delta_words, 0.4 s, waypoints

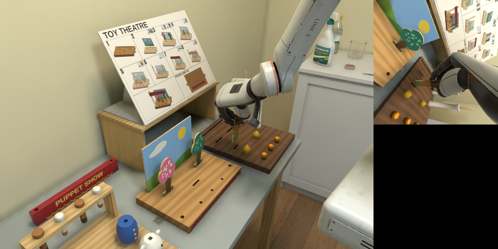R 158 492 865, 25 85 47, -84 -6 54, 0, tips 21 55 176, 34 77 178, 8 75 178, -14 58 82, -31 58 74. Base. Camera 610, -1 50 86, 100 2 0

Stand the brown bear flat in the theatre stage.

R left 47 up 23 near 60 tipaway 0t502517493i498492497m499491496r499502498l500501498
